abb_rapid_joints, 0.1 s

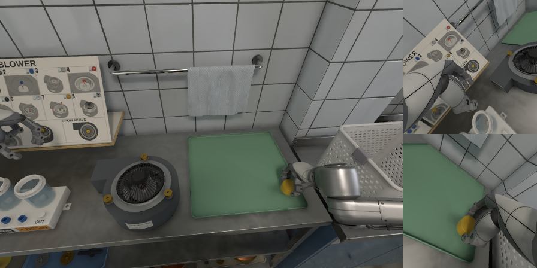R joints 26 83 -71 132 9 -54 91, 475 -360 53, -1 0 -100, 100 -5 -1, 41, tips 14 23 134, 25 80 135, 6 79 135, -11 46 61. L joints 37 107 -45 129 82 -38 26, 530 436 279, 0 0 -100, -94 34 0, 40, tips 14 -22 134, 25 -79 135, 7 -79 135, -11 -43 71. Torso joints 749. Base. Camera 136 -8 663, 72 -7 -69, -9 -100 0
T_ROB_R: MoveAbsJ [26.1,83.4,-71.3,131.7,8.9,-53.6,91.4], vmax, fine, tool0;
T_ROB_R: g_MoveTo 40.6;
T_ROB_R: Set_thumb [14.0,22.7,134.0];
T_ROB_R: Set_index [25.5,80.0,135.5];
T_ROB_R: Set_middle [5.6,78.9,135.4];
T_ROB_R: Set_ring [-10.7,46.1,60.6];
T_ROB_L: MoveAbsJ [37.0,106.8,-45.5,128.9,81.9,-38.2,26.4], vmax, fine, tool0;
T_ROB_L: g_MoveTo 40.2;
T_ROB_L: Set_thumb [14.0,-22.4,133.7];
T_ROB_L: Set_index [25.2,-78.8,135.0];
T_ROB_L: Set_middle [6.9,-78.8,135.1];
T_ROB_L: Set_ring [-11.0,-43.1,71.4];
Set_torso [749.1];
Set_base [0.0,0.0,0.0];

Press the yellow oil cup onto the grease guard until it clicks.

T_ROB_R: MoveAbsJ [30.8,80.9,-73.1,134.4,11.7,-54.0,84.0], vmax, fine, tool0;
T_ROB_R: g_MoveTo 25.9;
T_ROB_R: Set_thumb [16.0,57.7,123.0];
T_ROB_R: Set_index [23.3,61.3,131.3];
T_ROB_R: Set_middle [5.7,60.6,129.3];
T_ROB_R: Set_ring [-10.6,46.0,60.6];
T_ROB_L: MoveAbsJ [37.1,106.7,-45.4,128.8,82.0,-38.2,26.3], vmax, fine, tool0;
T_ROB_L: g_MoveTo 40.6;
T_ROB_L: Set_thumb [14.3,-22.4,133.6];
T_ROB_L: Set_middle [6.9,-78.7,135.1];
T_ROB_L: Set_ring [-11.0,-43.9,70.6];
